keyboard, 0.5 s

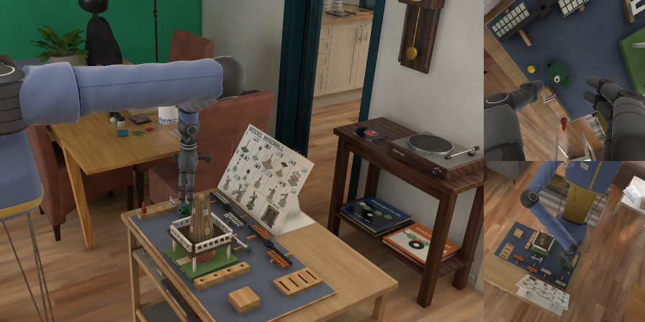R -162 1002 1761, -2 100 1, -1 1 -100, 74, tips 0 -49 176, 15 47 178, -15 47 178. Base. Camera 1126, 2 44 90, 100 -4 0

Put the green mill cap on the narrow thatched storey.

> f27 w11 k1 q2
